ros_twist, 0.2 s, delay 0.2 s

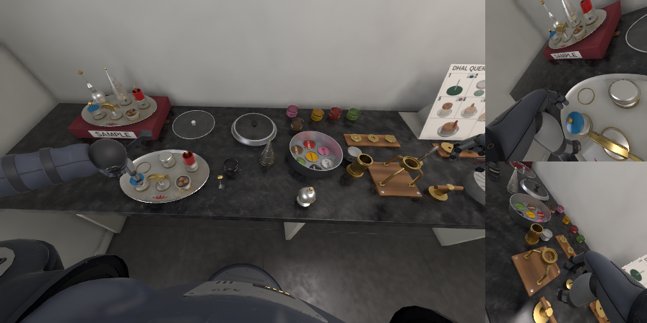R 516 -591 174, 0 0 -100, 82 58 0, 26, tips 15 26 125, 24 68 125, 6 67 126, -10 40 66, -21 39 59. L 390 430 78, -3 -4 -100, -48 -88 5, 73, tips 15 -3 124, 24 -91 126, 6 -91 125, -10 -40 66, -22 -39 60. Base. Head 8 54. Camera 123 10 603, 58 8 -81, 14 -99 0

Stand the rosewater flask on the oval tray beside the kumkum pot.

right_twist: {linear: {x: 0.000, y: 0.002, z: 0.001}, angular: {x: 0.00, y: 0.00, z: 0.00}}
right_gripper: {position: 0.026}
right_thumb: {thumb_x: 0.000, thumb_y: 0.000, thumb_z: 0.000}
right_index: {index_x: 0.000, index_y: 0.000, index_z: 0.000}
right_middle: {middle_x: 0.000, middle_y: 0.000, middle_z: 0.000}
right_ring: {ring_x: 0.000, ring_y: 0.000, ring_z: 0.000}
right_little: {little_x: 0.000, little_y: 0.000, little_z: 0.000}
left_twist: {linear: {x: 0.066, y: -0.124, z: 0.129}, angular: {x: 0.00, y: 0.00, z: -0.48}}
left_gripper: {position: 0.073}
left_thumb: {thumb_x: 0.000, thumb_y: 0.000, thumb_z: 0.000}
left_index: {index_x: 0.000, index_y: 0.000, index_z: 0.000}
left_middle: {middle_x: 0.000, middle_y: 0.000, middle_z: 0.000}
left_ring: {ring_x: 0.000, ring_y: 0.000, ring_z: 0.000}
left_little: {little_x: 0.000, little_y: 0.000, little_z: 0.000}
cmd_vel: {linear: {x: 0.000, y: 0.000}, angular: {z: 0.00}}
head: {pan: 0.00, tilt: 0.00}
